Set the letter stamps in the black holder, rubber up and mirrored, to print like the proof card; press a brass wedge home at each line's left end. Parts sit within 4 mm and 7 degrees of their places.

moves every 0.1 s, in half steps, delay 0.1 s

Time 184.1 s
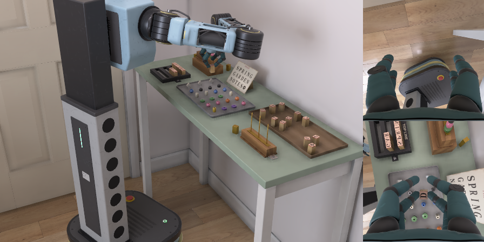C528 R528674706485589544595501530014t519485631i519515631m481515631r481484632e554622605 L389793741500600500595500530112t519566631i519434631m481434631r481566631e377663743

R377498606502488500500e499524655
R377498606502488500500e484516658
R377500606502488500500m500495499e468516657
R377504606502488500500e456514648
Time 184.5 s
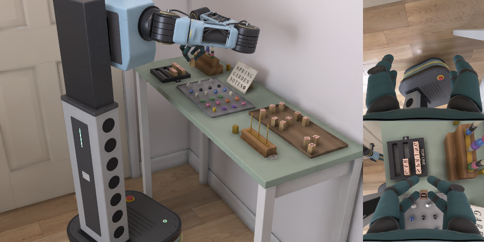C528 R507674725482589542593502537014t519485631i519515631m481516631r481485631e555626631 L389793741500600500595500530112t519566631i519434631m481434631r481566631e376663743

R382512601502488500500e441516639
R399532587502490500500e439520614
R422550567502492500500
R453560539
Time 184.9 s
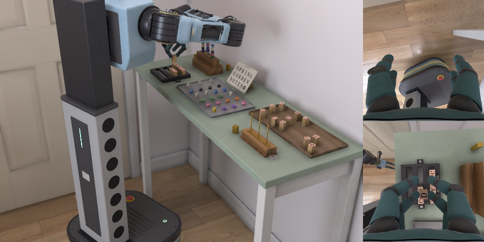C528 R488677742479589541590502543014t519485631i519515631m481516631r481485631e546628656 L389793741500600500595500530112t519566631i519434631m481434631r481566631e377663743

R480556516
R497538503m500494498r500504498
R500520498
hold
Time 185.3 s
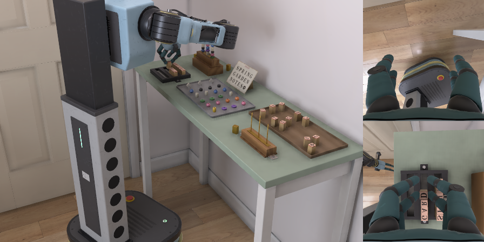C528 R483686746478588541590502544014t519485631i519515631m481515631r481485631e541633662 L389793741500600500595500530112t519566631i519434631m481434631r481566631e377663743

hold
hold
Rr500505498
hold
R503500497
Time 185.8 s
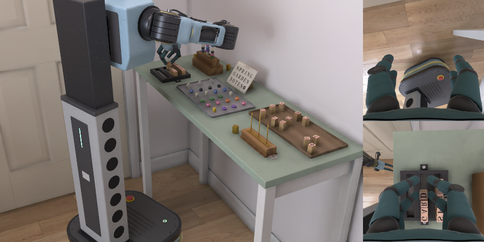C528 R483686746478588541590502544014t519485631i519515631m481515631r481484631e541633661 L389793741500600500595500530112t519566631i519434631m481434631r481566631e377663743

R505500495
Rr500505499
hold
hold
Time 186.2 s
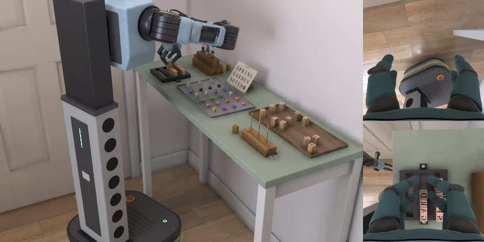C528 R484686746478588541590502544014t519485631i519515631m481515631r481485631e541634661 L389793741500600500595500530112t519566631i519434631m481434631r481566631e377663743

hold
R499506494
R500512492502502498500r500506498
R500516492
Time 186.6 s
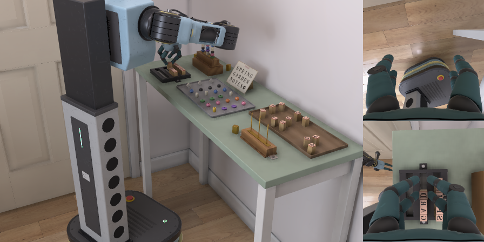C528 R484686745478588541590502544014t519485631i519515631m481515631r481484631e541634661 L389793741500600500595500530112t519566631i519434631m481434631r481566631e377663743

R501516494
R503514495
R504512493
R504510493
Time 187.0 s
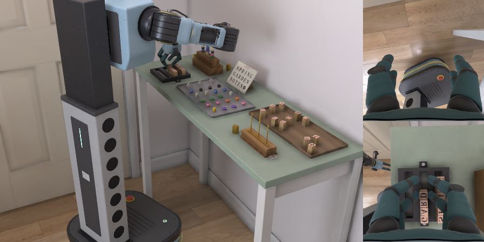C528 R484689745479588542590501543014t519485631i519515631m481515631r481485631e541635660 L389793741500600500595500530112t519566631i519434631m481434631r481566631e377663743

R502506492
R501506494
R501506496
Rm500495497
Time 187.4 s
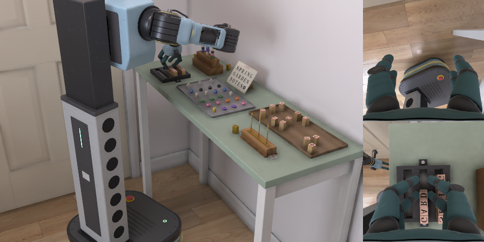C528 R485691744479588542590501543014t519485631i519515631m481515631r481485631e542636659 L389793741500600500595500530112t519566631i519434631m481434631r481566631e377663743

hold
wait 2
Rt500498500i500502500m500496499r500504499
Rm500497499
Rt500495500i500505500m500501499r500500499
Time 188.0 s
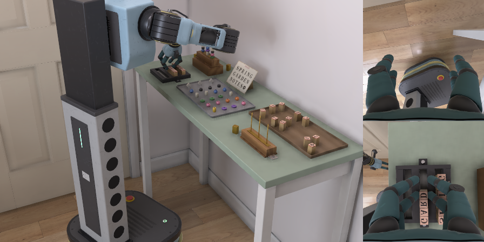C528 R485692744479588542590501543016t519484631i519516631m481515630r481485631e542636659 L389793741500600500595500530112t519566631i519434631m481434631r481566631e377663743

Rm500501499r500499499
Rm500502499r500498499
Rm500502500r500498499
Rm500503501r500498500
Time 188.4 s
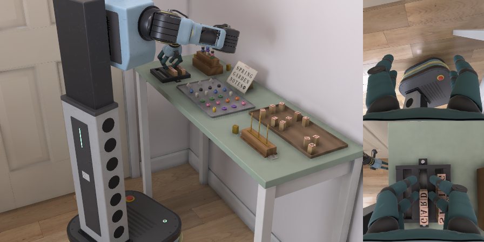C528 R485692744479588542590501543024t519480631i519520631m481517630r481483630e542636659 L389793741500600500595500530112t519566631i519434631m481434631r481566631e377663743

Rr500497501
R499488496m500502501
R501466496
R517446487500504500500e518468492
R543434470500508500500
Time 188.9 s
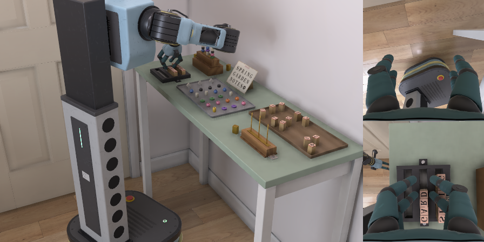C528 R485690744479588542590501543024t519480631i519520631m481520631r481480631e542635659 L389793741500600500595500530112t519566631i519434631m481434631r481566631e377663743

R575440447500514500500
R604458424500520500500
R622478408498524500500
R630490401498526500500e546478363
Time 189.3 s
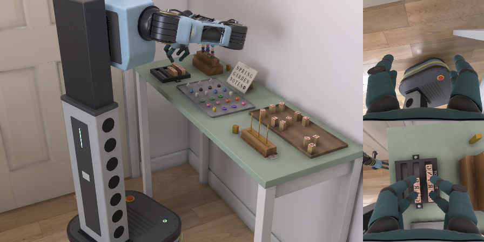C528 R495680737482588544593501537024t519479631i519520631m481520631r481480631e549630649 L389793741500600500595500530112t519566631i519434631m481434631r481566631e376663743

R629496397498526500500
R625500394498526500500
R622502389498526500500
R621502385498526500500
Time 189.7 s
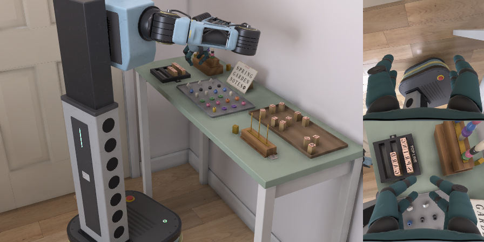C528 R517678720489588546598501522024t519479631i519520631m481520631r481480631e556627625 L389793741500600500595500530112t519566631i519434631m481434631r481566631e376663743

R618500380498528500500
R614500377498528500500
R609500374498528500500
R605502373498526500500
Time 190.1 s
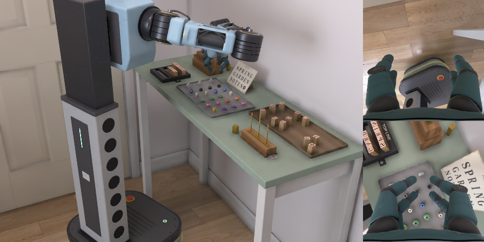C528 R538679700496588547600501506024t519479631i519520631m481520631r481480631e553622599 L389793741500600500595500530112t519566631i519434631m481434631r481566631e376663743

R602502371498526498500
R598500368498526498500
R595500365498526500500
R591498362498528500500e421464420
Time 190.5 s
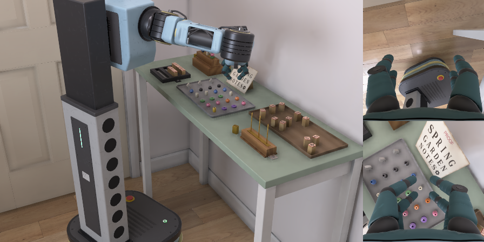C528 R556679679504588547600500491024t519479631i519520631m481520631r481480631e542614579 L389793741500600500595500530112t519566631i519434631m481434631r481566631e376663743

R586500359500528500500e421472432
R582500358500528500500
R576500355500526500500
R572500354498526500500
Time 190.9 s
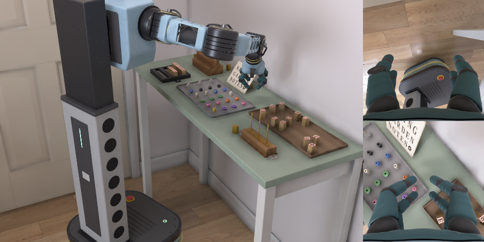C528 R571679655511588546597501475025t519479631i519520631m481520631r481480631e528608566 L389793741500600500595500530112t519566631i519434631m481434631r481566631e377663743

R569500351498526500500
R565500350498526500500
R557508359498526500500e457502481
R550520374498522498500
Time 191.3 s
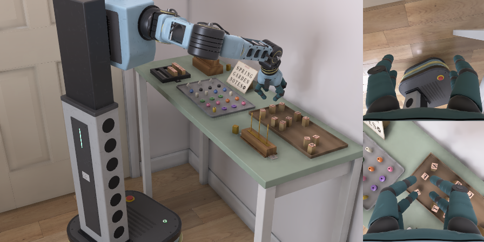C528 R584679629518588544592501460025t519479631i519520631m481520631r481480631e518605560 L389793741500600500595500530112t519566631i519434631m481434631r481566631e377663743

R536534401498518498500
R522542437
R509538469498506500500
hold
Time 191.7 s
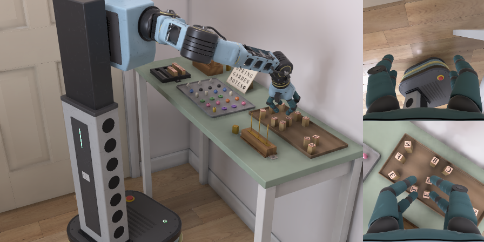C528 R591684611523588542587500450024t519479631i519520631m481520631r481480631e514607559 L389793741500600500595500530112t519566631i519434631m481434631r481566631e377663743

R500508498
hold
R498500500
hold
R498502500
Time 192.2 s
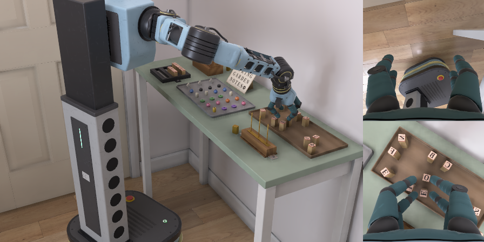C528 R592687609524588541586500450024t519479631i519520631m481520631r481480631e515607559 L389793741500600500595500530112t519566631i519434631m481434631r481566631e377663743

R500508500
R500516500
R500524500
R498526498
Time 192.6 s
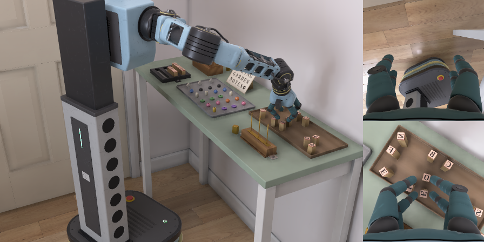C528 R592689609524588541586500450024t519479631i519520631m481520631r481480631e515608559 L389793741500600500595500530112t519566631i519434631m481434631r481566631e377663743

R498522498
R498514500
hold
hold
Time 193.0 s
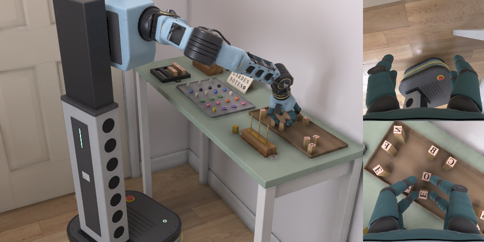C528 R592692609524588541586500450024t519479631i519520631m481520631r481480631e517608560 L389793741500600500595500530112t519566631i519434631m481434631r481566631e377663743

R498500500
Rt500505500i500495500m500496500r500505500
hold
Rm500496500
Rt500506498i500490496m500491497r500509497
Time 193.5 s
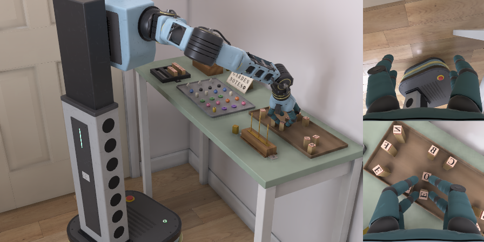C528 R592693609524588541586500450017t519484631i519516631m481517631r481484631e517609560 L389793741500600500595500530112t519566631i519434631m481434631r481566631e377663743

R498494500t500511495i500482492m500482493r500518492
R498486500t500500501i500501500m500499500r500501500
R498474500t500496502
R500462502m500500501r500499501
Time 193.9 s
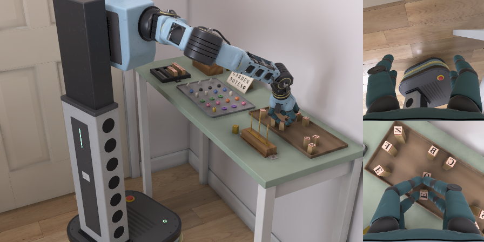C528 R592691609524588541586500449003t519489629i519508628m481516631r481485631e516608560 L389793741500600500595500530112t519566631i519434631m481434631r481566631e377663743

R500454502
R500452500m500498500r500501500
R498462500
R498478500
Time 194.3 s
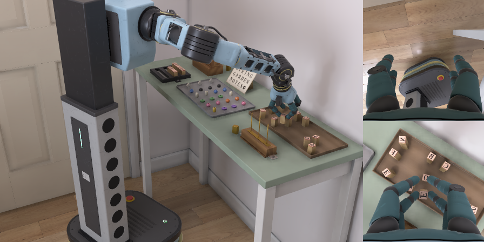C528 R592684609524588540586500449014t519485631i519515631m481516632r481484632e514607559 L389793741500600500595500530112t519566631i519434631m481434631r481566631e377663743

Rm500498499r500502499
Rm500497499
hold
Rr500503499
hold
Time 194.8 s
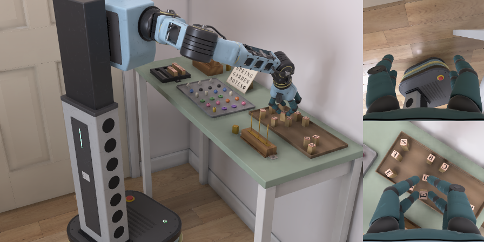C528 R592682609524588541586500449014t519485631i519515631m481516631r481484631e513606559 L389793741500600500595500530112t519566631i519434631m481434631r481566631e377663743

hold
R497498503m500497499
hold
Rr500504499
hold
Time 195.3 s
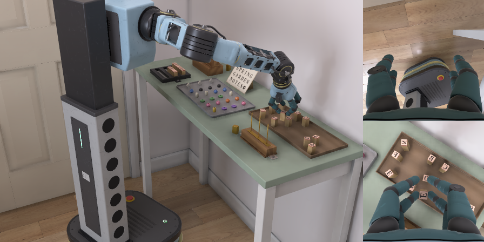C528 R592682610524588541586500450014t519485631i519515631m481516631r481484631e513606559 L389793741500600500595500530112t519566631i519434631m481434631r481566631e377663743

hold
R494480509
R489462522500496500500m500496499
R478452557500490500500
R464458592500482500500e509496504
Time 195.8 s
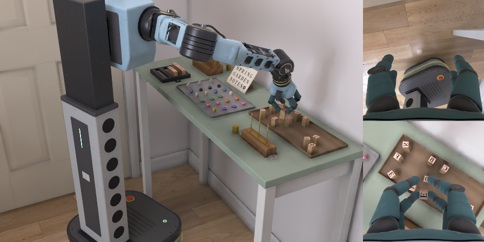C528 R591680611524588541586500450014t519485631i519515631m481516631r481484631e513605558 L389793741500600500595500530112t519566631i519434631m481434631r481566631e377663743

R450472626500478500500e525502509
R440484645500474500500
R433492651500472500500r500504498
R427498650502470500500
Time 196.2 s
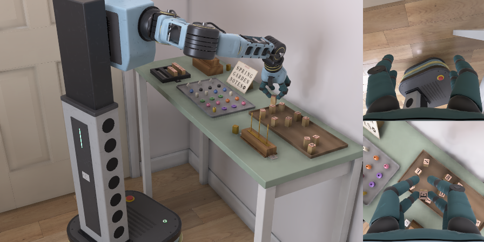C528 R584674630519588543592499460014t519485631i519515631m481516631r481484631e516605560 L389793741500600500595500530112t519566631i519434631m481434631r481566631e376663743

R421498649502470500500
R417498648502470500500m500496498r500504499
R413498645502472500500
R410498642502472498500
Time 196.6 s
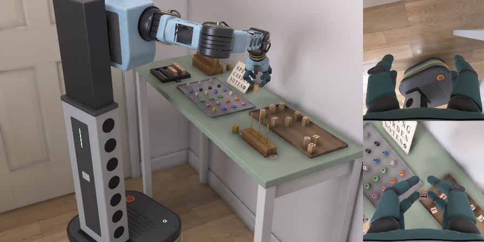C528 R571674656511589545597500477014t519485631i519515631m481516631r481485631e528607566 L389793741500600500595500530112t519566631i519434631m481434631r481566631e377663743

R406500639502472500500r500505499
R403498637502470500500m500496499
R399498634502470500500
R396498631502472498500m500495499e570544621
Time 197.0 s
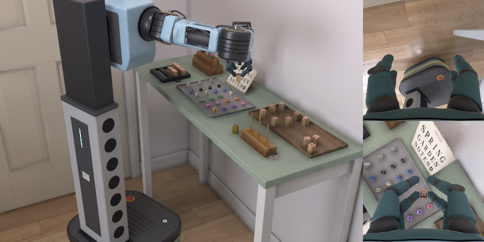C528 R555674680503589546600500493014t519485631i519515631m481516631r481485631e542614580 L389793741500600500595500530112t519566631i519434631m481434631r481566631e377663743

R393498628502472498500e561536636
R389496625502472498500e549534644
R384498622502470500500e535532649
R381498617502472500500
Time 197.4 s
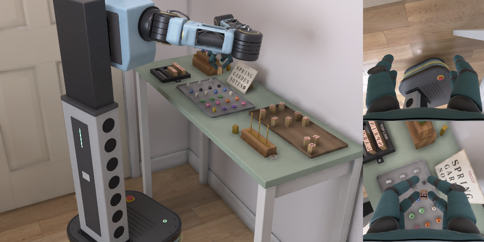C528 R537674703496588547599499510014t519485631i519515631m481516631r481485631e554621602 L389793741500600500595500530112t519566631i519434631m481434631r481566631e376663743

R377498615502472500500
R376498610502472500500
R372498607502470500500
R371500605502470498500e460512649
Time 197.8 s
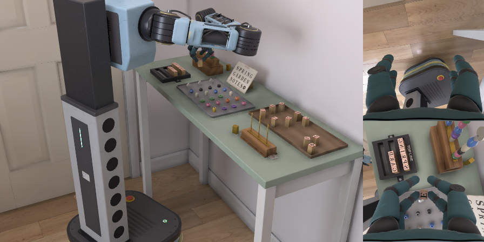C528 R516674723488588545596499527014t519485631i519515631m481516631r481485631e555627629 L389793741500600500595500530112t519566631i519434631m481434631r481566631e376663743

R368504600502472498500m500494498e447508642
R371512595502472500500e437508630
R387534578502476500500e434518606
R409552560502480500500
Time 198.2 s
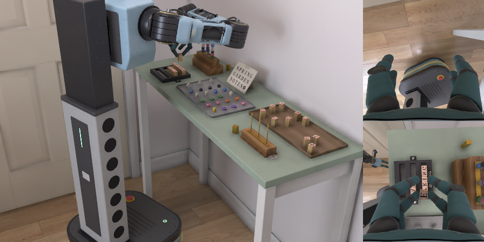C528 R494675741481589542590499543014t519485631i519515631m481515631r481485631e547629654 L389793741500600500595500530112t519566631i519434631m481434631r481566631e377663743

R445562535r500505498
R474558515
R496542501
hold
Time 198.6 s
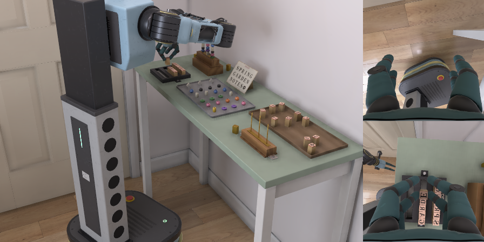C528 R481684750477589540586499551014t519485631i519515631m481515631r481485631e538633665 L389793741500600500595500530112t519566631i519434631m481434631r481566631e376663743

hold
hold
hold
hold
hold
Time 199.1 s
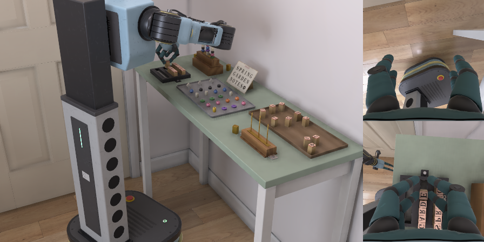C528 R481687750477588541586499551014t519485631i519515631m481515631r481485631e538635664 L389793741500600500595500530112t519566631i519434631m481434631r481566631e376663743

R503498495m500494498
hold
Rr500506498
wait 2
R501506494
R502512490
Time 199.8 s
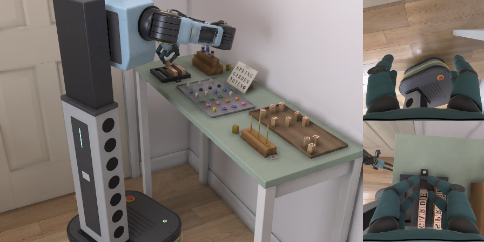C528 R482687749477588541586499551014t519485631i519515631m481515631r481485631e539635664 L389793741500600500595500530112t519566631i519434631m481434631r481566631e376663743

R504516491
R504516493
R501514494
R501512494
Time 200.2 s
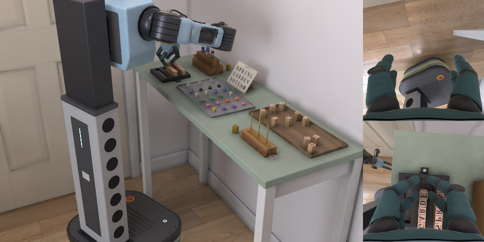C528 R482689748477588541586499551014t519485631i519515631m481515631r481485631e539636663 L389793741500600500595500530112t519566631i519434631m481434631r481566631e376663743

R502508492m500493498
R504506493
R501506494
R501506496
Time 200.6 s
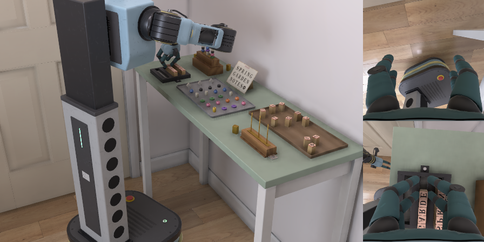C528 R482691748477588541586499551014t519485631i519515631m481515631r481485631e539637662 L389793741500600500595500530112t519566631i519434631m481434631r481566631e376663743

hold
R501502496
hold
hold
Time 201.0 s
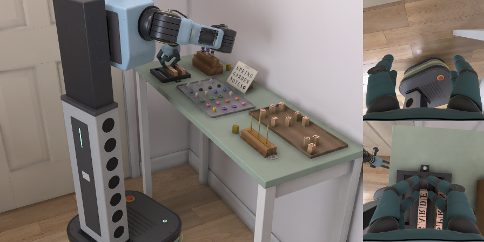C528 R482692748477588541586499551014t519485631i519515631m481515631r481485631e539637662 L389793741500600500595500530112t519566631i519434631m481434631r481566631e376663743

Rm500494497
hold
hold
hold
Rt500498500i500502500m500495498r500504498
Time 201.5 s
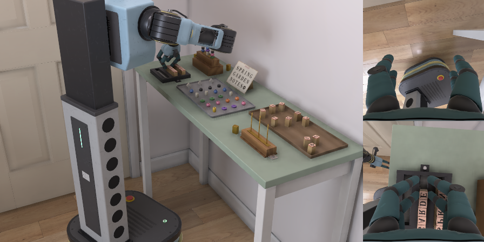C528 R482692748477588541586499551014t519485631i519515631m481515631r481485631e539637662 L389793741500600500595500530112t519566631i519434631m481434631r481566631e376663743

Rm500496498
Rt500495500i500505500m500499499r500500499
Rm500500499r500500499
Rm500501499r500499499
Rm500501499r500499499
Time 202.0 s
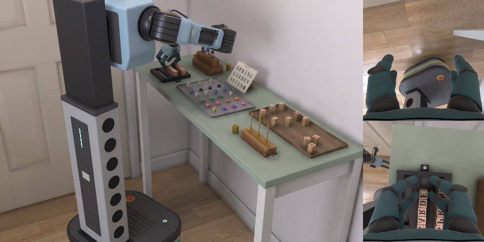C528 R483692747477588541586499551023t519480631i519519631m481516630r481483630e539637662 L389793741500600500595500530112t519566631i519434631m481434631r481566631e376663743

Rm500502500r500499500
Rm500503501r500498501
R500496498r500497501
R500476498
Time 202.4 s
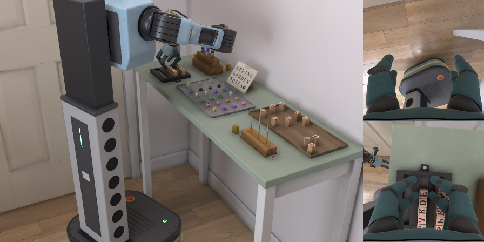C528 R483692747477588541586499551025t519480631i519520631m481518630r481482630e539637662 L389793741500600500595500530112t519566631i519434631m481434631r481566631e376663743

R506454493502502500500
R528436473502510500500e529466478
R556432449500516500500
R589448421500524500500
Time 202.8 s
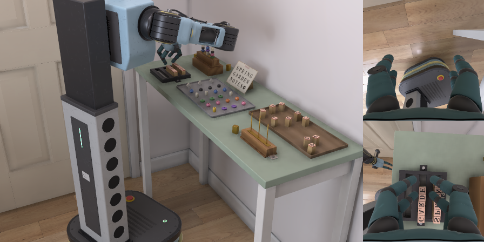C528 R485684746478588543588498548025t519480631i519520631m481519631r481480631e541635661 L389793741500600500595500530112t519566631i519434631m481434631r481566631e377663743

R609468401498530500500
R622486391498536500500
R627496386498536500500e546480354
R627498386498536502500e533476348
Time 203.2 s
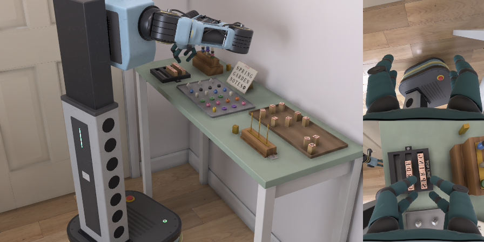C528 R504679730486588546595498532025t519480631i519520631m481519631r481480631e551631643 L389793741500600500595500530112t519566631i519434631m481434631r481566631e377663743

R627500386498536502500e517474344
R627500386498536502500e500472347
R627502386498536500500e487464352
R627502386498536500500
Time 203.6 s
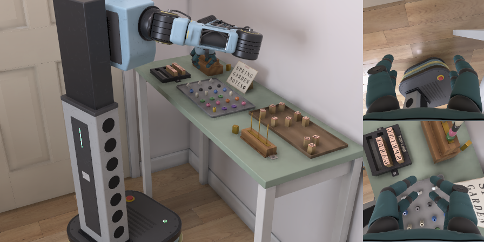C528 R526679711495588548599499511025t519480631i519520631m481519631r481480631e556626616 L389793741500600500595500530112t519566631i519434631m481434631r481566631e376663743

R627500386498538500500
R629500385498538500500
R629500385498536500500
R627500384498536500500
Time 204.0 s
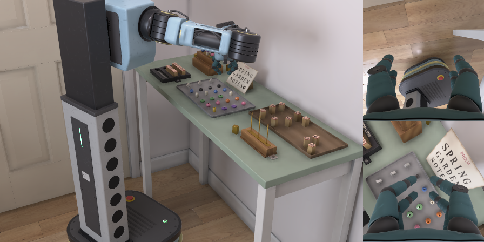C528 R548679692505588548599500489025t519480631i519520631m481519631r481480631e550620592 L389793741500600500595500530112t519566631i519434631m481434631r481566631e376663743

R627500386498536500500
R627500386498538500500
R627500386500538500500
R625500386500536500500
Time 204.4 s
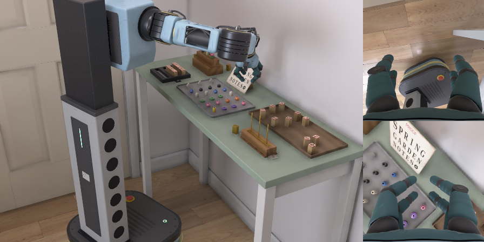C528 R570679672515588545595500468025t519480631i519520631m481519631r481480631e541614578 L389793741500600500595500530112t519566631i519434631m481434631r481566631e376663743

R623502387500536500500
R613514395498532500500
R597526410498528498500
R564538438498520498500
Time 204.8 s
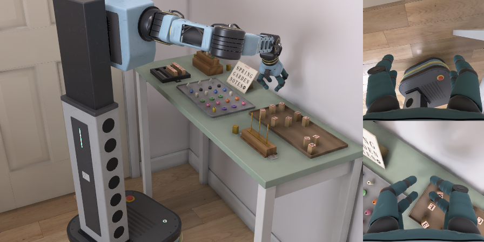C528 R591680653523588541587501450025t519480631i519520631m481519631r481480631e535610572 L389793741500600500595500530112t519566631i519434631m481434631r481566631e376663743

R536542465
R513532486
R503518495
hold
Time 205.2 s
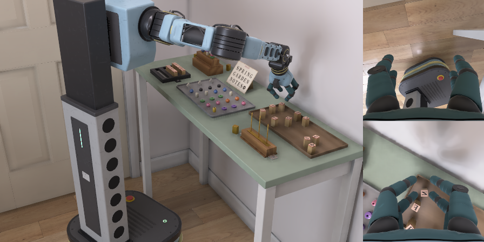C528 R598687647526588539583500444025t519480631i519520631m481519631r481480631e536610572 L389793741500600500595500530112t519566631i519434631m481434631r481566631e376663743

hold
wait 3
R496498501
R495498503
hold
